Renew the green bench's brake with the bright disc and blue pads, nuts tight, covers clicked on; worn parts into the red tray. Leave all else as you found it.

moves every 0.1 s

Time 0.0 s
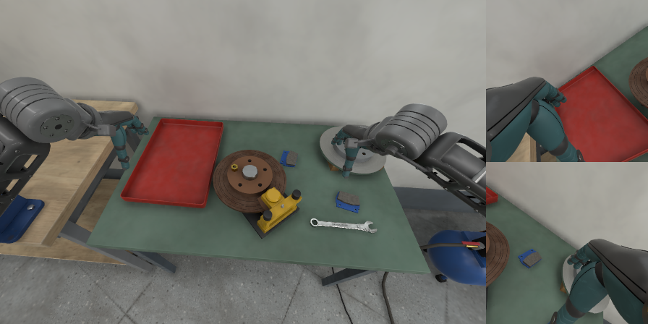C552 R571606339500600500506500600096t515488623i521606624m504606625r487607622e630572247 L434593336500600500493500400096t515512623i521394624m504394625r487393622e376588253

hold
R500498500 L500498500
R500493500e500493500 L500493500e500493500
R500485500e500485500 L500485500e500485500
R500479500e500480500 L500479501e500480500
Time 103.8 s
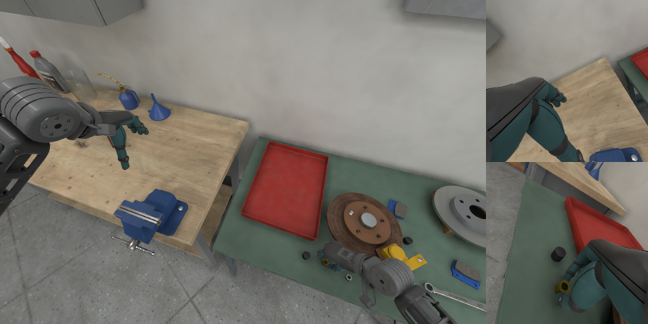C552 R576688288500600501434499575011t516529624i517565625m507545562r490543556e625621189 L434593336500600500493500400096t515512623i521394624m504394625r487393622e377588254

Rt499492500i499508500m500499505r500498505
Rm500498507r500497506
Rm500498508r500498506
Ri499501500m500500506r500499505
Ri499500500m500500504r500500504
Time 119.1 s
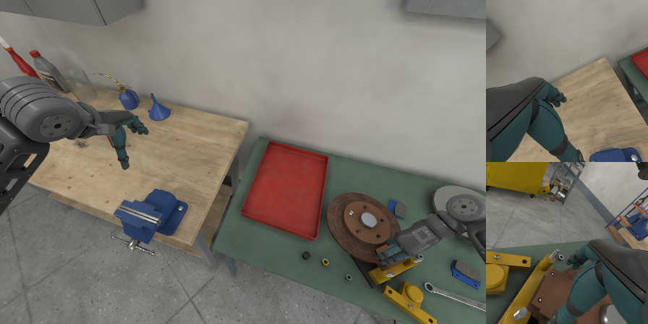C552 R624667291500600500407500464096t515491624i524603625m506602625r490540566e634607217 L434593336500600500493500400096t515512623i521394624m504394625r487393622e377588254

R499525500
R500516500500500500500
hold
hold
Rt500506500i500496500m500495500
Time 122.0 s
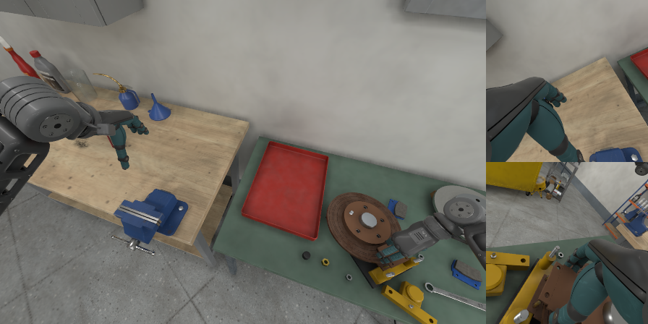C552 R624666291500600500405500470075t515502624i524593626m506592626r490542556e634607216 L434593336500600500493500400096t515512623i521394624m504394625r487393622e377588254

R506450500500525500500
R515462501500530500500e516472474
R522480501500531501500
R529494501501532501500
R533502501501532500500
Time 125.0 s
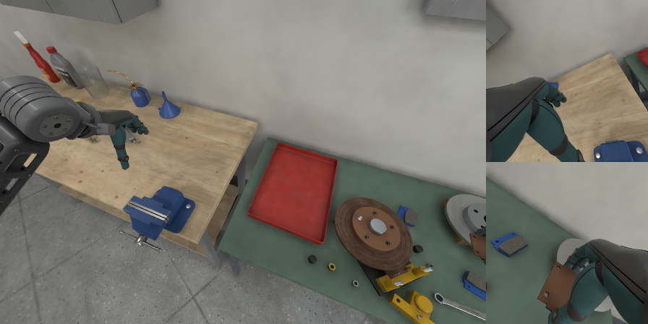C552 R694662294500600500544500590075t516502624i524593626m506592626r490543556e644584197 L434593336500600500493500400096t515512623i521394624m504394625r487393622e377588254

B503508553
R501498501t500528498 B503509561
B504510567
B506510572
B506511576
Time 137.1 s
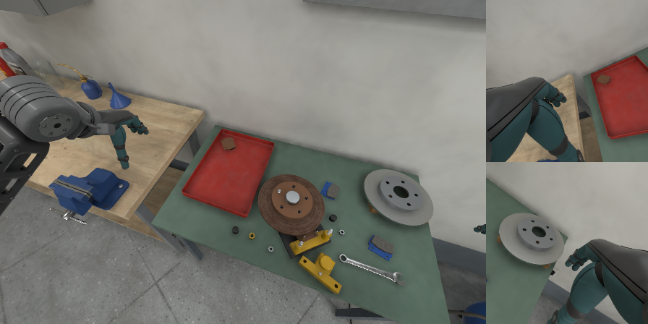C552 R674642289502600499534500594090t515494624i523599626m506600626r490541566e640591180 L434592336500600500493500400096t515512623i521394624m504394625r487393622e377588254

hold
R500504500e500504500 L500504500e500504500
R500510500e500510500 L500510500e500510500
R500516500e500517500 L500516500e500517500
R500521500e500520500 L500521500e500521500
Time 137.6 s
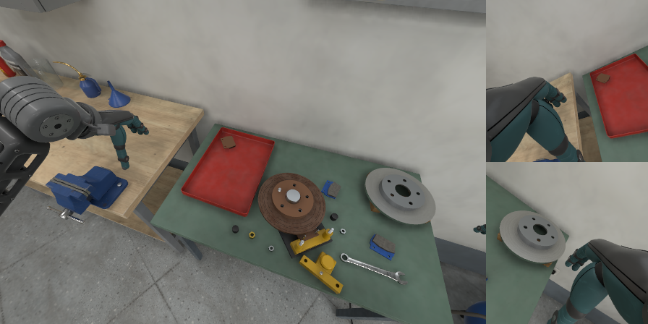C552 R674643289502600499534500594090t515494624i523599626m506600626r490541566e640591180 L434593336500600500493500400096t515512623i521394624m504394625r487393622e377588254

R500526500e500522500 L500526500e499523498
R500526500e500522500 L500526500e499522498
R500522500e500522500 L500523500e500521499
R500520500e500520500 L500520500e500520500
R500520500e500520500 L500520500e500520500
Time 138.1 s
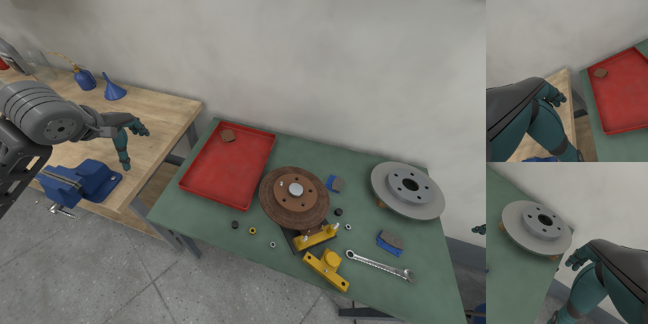C552 R674644289502600499534500594090t515494624i523599626m506600626r490541566e640592180 L434594336500600500493500400096t515512623i521394624m504394625r487393622e376588253

R500520500e500520500 L500520499e500520500
R500520500e500520500 L500520500e500520500
R500520500e500520500 L500519500e500520500
R500519500e500520500 L500519500e500520501
R500520500e500521500 L500520500e500521500
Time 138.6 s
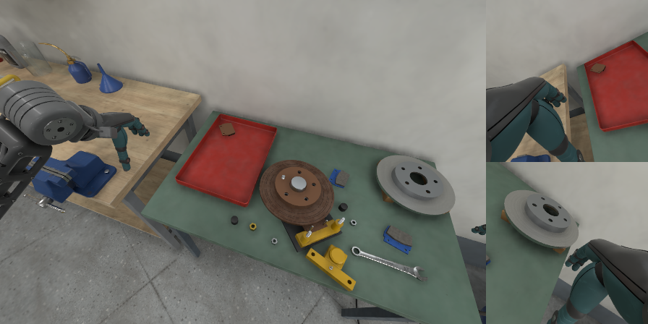C552 R674644289502600499534500594090t515494624i523599626m506600626r490541566e640592180 L434594336500600500493500400096t515512623i521394624m504394625r487393622e376588253

R500521500e500521500 L500521500e500521500
R500520500e500521500 L500520500e500521500
R500517500e500521500 L500517500e501520501
R500511500e500518500 L500511500e501516502
R500505500 L500505500e501508502
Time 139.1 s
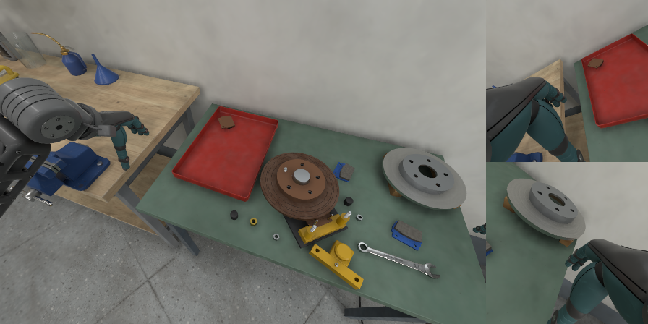C552 R674643289502600499534500594090t515494624i523599626m506600626r490541566e640592180 L434593336500600500493500400096t515512623i521394624m504394625r487393622e377588254

hold
hold
hold
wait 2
Ri500501500r500499501
Rt500498500i499503500m499502500r500498512
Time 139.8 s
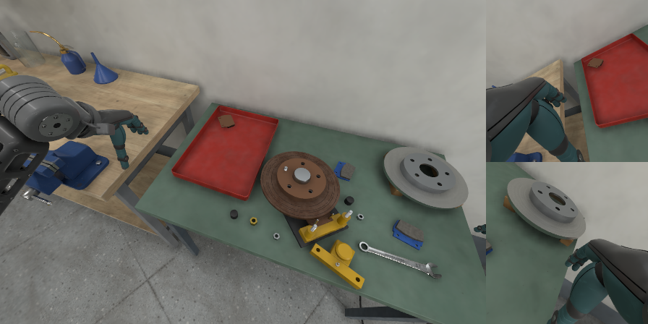C552 R674642289502600499534500594091t515494624i523599626m506600626r490540566e640592180 L434592336500600500493500400096t515512623i521394624m504394625r487393622e377588254

Rt500496499i498505499m499504500r499505535
Rt500495499i498505499m498506500r497539552
Rt500496499r498565541
Rr499558518
Rr500527501
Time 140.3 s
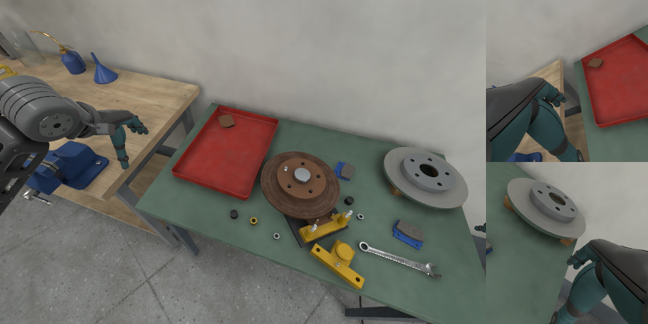C552 R674642289502600499534500594096t515488623i521604625m504606626r488596624e640592180 L434592336500600500493500400096t515512623i521394624m504394625r487393622e377588254

Rr500510498
R499499500t500504501i500496500m500496499r500499499 L501501500500499500500t500496501i500504501m500505500r500505500
R495489504498504501500t500511501i500489500m500489499r500490499 L511504501497493499500t500489501i500512501m500512500r500512500
R488478509495509503500t500514501i500490500m500489500 L524508503493486498500t500488501i500514501m500512500r500512500
R476477520493513505500t500513500i500493499m500487500r500489500 L536512505491480496500t500487500i500511500m500512500r500512500
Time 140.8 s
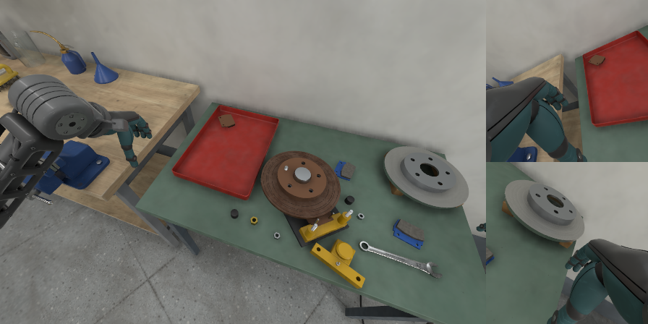C552 R671638290499600496540504591081t515498624i521593626m504596625r488595621e641589182 L439594337502600495504495400082t515502624i521406626m504404625r488404622e381589259

R463484528492516507500t500512500i500491499m500488500r500488500 L543515505489475496500t500488500i500511500m500512500r500512500e538502535
R456490530491517507500t500512500i500489500m500488500r500488500 L545516505487473496500t500488500i500511500m500512500r500512500e537490534
R454492531491517508500t500513500i500489500m500488500r500488500 L545515505488473496500t500487500i500511500m500512500r500512500e534481530
R454492532491518508500t500511500i500488500m500488500r500488500 L545515505488472495500t500489500i500512500m500512500r500512500e533479526
R455491531492518508500t500509500i500488500m500488500r500489500e492449556 L546516504488472494500t500490500i500511500m500512500r500512500e535481523
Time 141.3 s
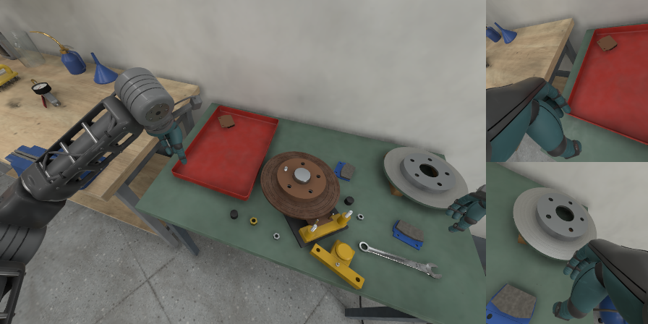C552 R647631306482597482564526572045t515517624i521578626m504577625r488577622e645564206 L464602338517596478549472417045t515483624i521423626m504423625r488423622e400584276

R455491530492517508500t500499500i500499500m500499500r500495500e486460554 L545516504490472492500t500492500i500506500m500505500r500505500e532484518
R455492530493517509500t501508498i500495499m500498499r500497500 L544516503492472491500t500498500i500504500m500504500r500504500e528485514
R454493531494517510500t500503500i500497500m500497500e477470550 L544516502493473490500t500497500e525486512
R454492531495517510500e474475546 L544516502494473488500t500495499i500505499m500503499e524493509
R455491530496516510500t500501500i500499500m499500500e474481541 L544516502495472487500t500498500i500501500m500501500e524505507
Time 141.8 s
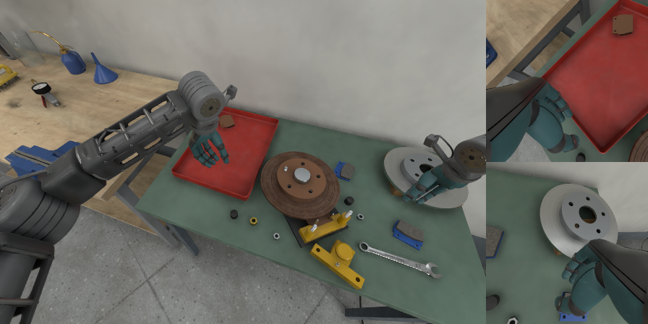C552 R622627322460589479577546544031t515523624i521570625m504570625r488570622e634546234 L490611340545586479575450457029t515475624i521432625m504431625r488430622e416576284

R455492528496516511500t501513497i500493498m500497499e473486537 L544517502495472487500i500499500e525513504
R456492528497516511500t500504500i500497500m500499500 L544518501495472487500
R456492529497517510500t500508498i500494499m500496499 L543517501496473488500
R455493529497517511500t499494502i500504501m500501501 L534518500497479491500
R456494528497516511500 L522518500498486494500
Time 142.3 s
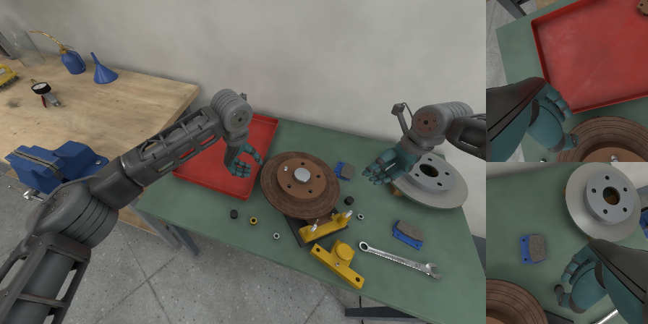C552 R596622338438577489576563516020t515531623i521564625m504567625r488570622e620543252 L513620341569573500573431499029t515475625i521431625m504431625r488431622e429585285

R465500522498512509500 L510512501499493497500
R475506515499508506500 L503505500
R487506507499505503500
hold
hold
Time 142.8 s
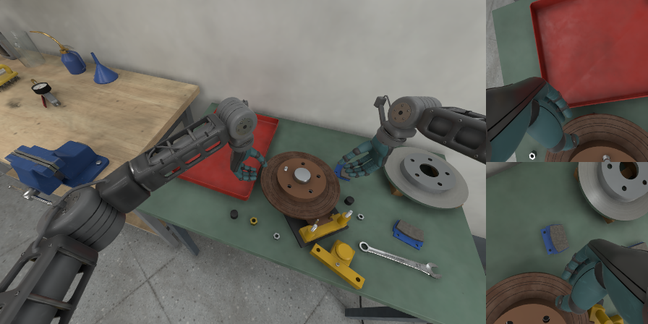C552 R584623345429571496571571503028t515525625i521569625m504569626r488570622e614546259 L516623342570571504571429504029t515475625i521431625m504431625r488431622e431587285

R501500500
R501499500
R500490500
R500478500
R500466500
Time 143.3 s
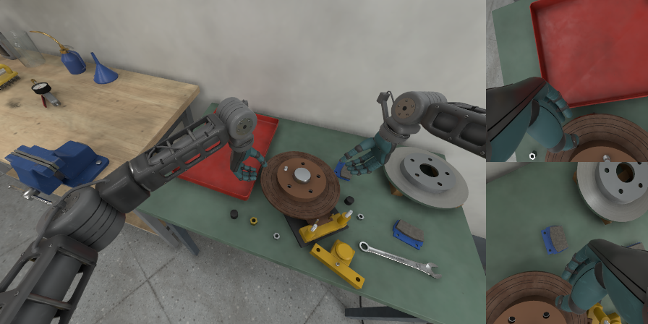C552 R584618345429571496571571504028t515525625i521569625m504569626r488570622e614544258 L516623342570571504571429504029t515475625i521431625m504431625r488431622e430587285

R501460500
R500463500
R500472500
R500484500
hold
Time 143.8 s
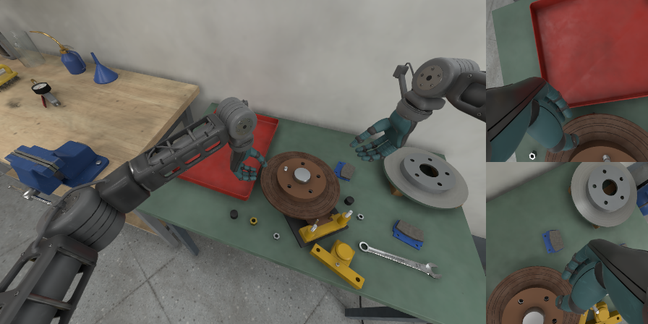C552 R584602345429571496571571504028t515525625i521569625m504569626r488570622e613538256 L516623342570571504571429504029t515475625i521431625m504431625r488431622e430587285

hold
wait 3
R500499500
R502498500501499500500
R504497500503497499500
R506496500504495498500
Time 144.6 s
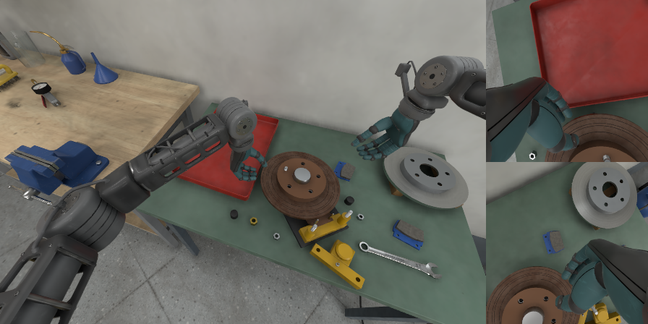C552 R585601345430571496571570506028t515525625i521569625m504569626r488570622e614537255 L516623342570571504571430504029t515475625i521431625m504431625r488431622e430587285

R508494499505493498500
R511492499506492498500
R513491499507491497500e506493490
R515490499508489496500e506491488
R516488498509487495500e508492486
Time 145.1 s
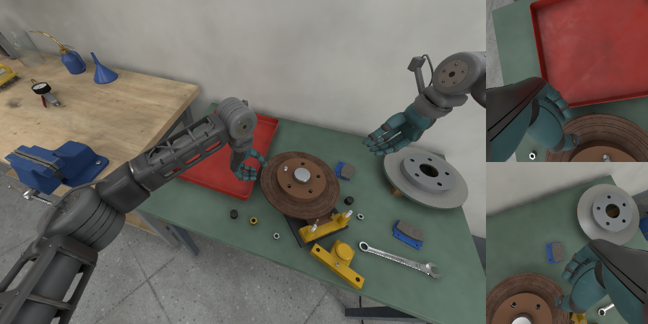C552 R592597345435575494572564527028t515525625i521569625m504569626r488570622e617535250 L516623342570571504571429504029t515475625i521431625m504431625r488431622e430587285

R518488496510485494500e510493484
R519487496511483493500e511493482 L500500500
R520486495512482493500e511492480
R521485494512480492500e512494479
R521485493512479490500e513497478
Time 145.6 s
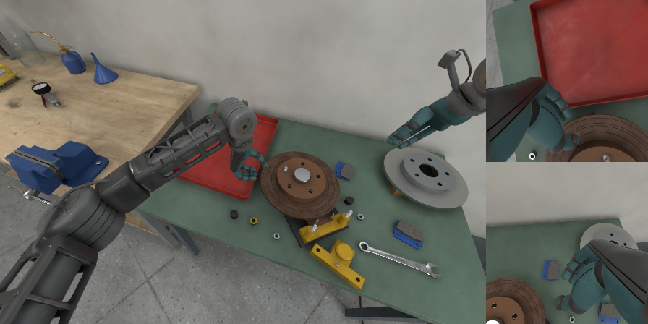C552 R603590342447585492564546561028t515525625i521569625m504569626r488570622e623531240 L516623342570571504571429504029t515475625i521431625m504431625r488431622e430587285

R521485493513478488500e513497476
R521485492514477487500e513498474
R520486491514475486500e513500473
R520486489514474484500e514502471
R521488486514476485500e516506468
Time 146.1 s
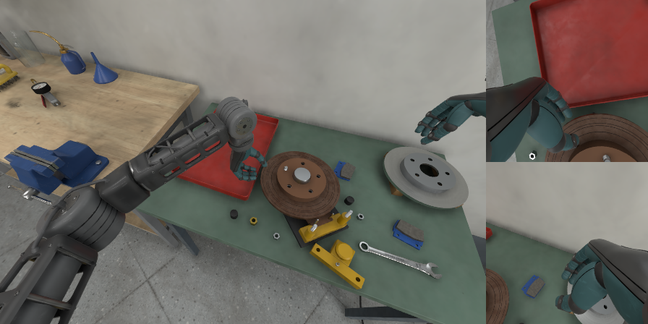C552 R615582338474597498536512593028t515525625i521569625m504569626r488570622e631530226 L516623342570571504571429504029t515475625i521431625m504431625r488431622e430587285

R522495479511484492500e518512465
R522508469503496504500e520522464
R518522460494509520500e520531466
R509533456486519534500e519539470
R496536456480523541500e516544475
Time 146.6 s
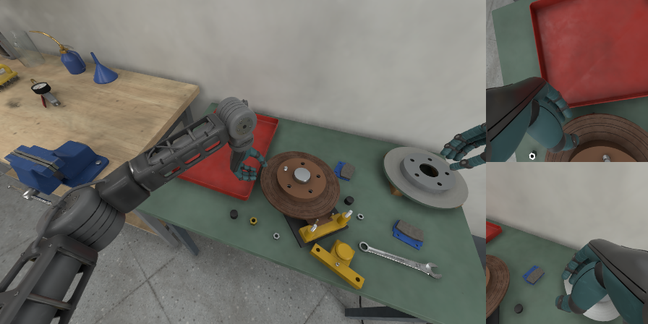C552 R624589321455589499534518592029t515525625i521569625m504569626r488570622e641544207 L516623342570571504571429504029t515475625i521431625m504431625r488431622e430587285

R487532462477522542500e512545481
R485524472478520539500e508544488
R489514483480518533500e505540493
R495508493482517527500e502535499
R498505501484516522500e501530506
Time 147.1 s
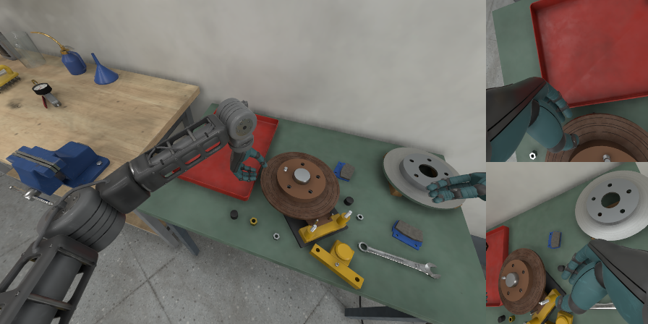C552 R616598308409541500533572561029t515525625i521569625m504569626r488570622e645568201 L516623342570571504571429503029t515475625i521431625m504431625r488431622e430587285

R497508504485513519500e499530508
R495509508487510515500e498526513
R493516511488507510500e496527517
R491518514489503505500e495522523
R488520516490501502500e494517524
